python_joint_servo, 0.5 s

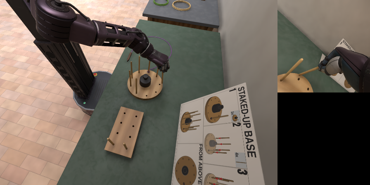R joints 77 52 -109 91 17 -46 93, 600 -278 158, 25 -8 -96, 95 -17 26, 0, tips 13 33 104, 19 38 104, 6 47 106, -8 35 51, -18 33 46. Torso joints 779. Base. Camera 529 -703 628, -5 51 -86, 99 11 1
arm.servo_j([1.344, 0.910, -1.896, 1.582, 0.290, -0.801, 1.626])
arm.gripper.move(0.000)
arm.move_thumb(0.013, 0.033, 0.104)
arm.move_index(0.019, 0.038, 0.104)
arm.move_middle(0.006, 0.047, 0.106)
arm.move_ring(-0.008, 0.035, 0.051)
arm.move_little(-0.018, 0.033, 0.046)
torso.move(0.779)
base.move(0.000, 0.000, 0.000)

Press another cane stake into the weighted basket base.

arm.servo_j([1.369, 0.926, -1.892, 1.608, 0.319, -0.815, 1.598])
arm.move_thumb(0.013, 0.037, 0.103)
arm.move_index(0.020, 0.042, 0.104)
arm.move_middle(0.005, 0.042, 0.104)
arm.move_ring(-0.009, 0.035, 0.051)
